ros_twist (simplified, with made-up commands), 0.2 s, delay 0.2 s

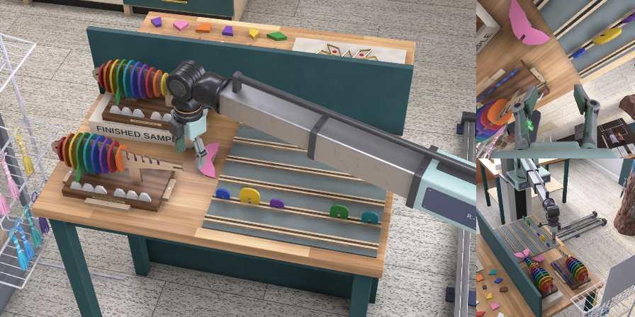R 887 -232 143, 3 5 -100, -84 54 0, 65. Base. Camera 412 955 1384, 20 -68 -70, -97 -25 -4

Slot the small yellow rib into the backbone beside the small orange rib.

twist: {linear: {x: -0.141, y: -0.001, z: -0.026}, angular: {x: -0.07, y: 0.02, z: 0.65}}
gripper: {position: 0.065}
cmd_vel: {linear: {x: 0.000, y: 0.000}, angular: {z: 0.00}}
